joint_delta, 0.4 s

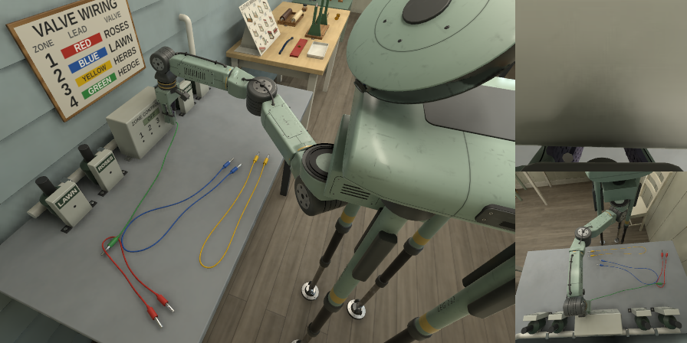R joints 51 103 -93 51 102 -90 1, 858 -279 74, 10 0 -99, -1 -100 0, 13. Torso joints 592. Base. Camera 257 482 726, 20 -66 -72, -95 -32 3

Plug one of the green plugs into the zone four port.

R505500502507499504502515
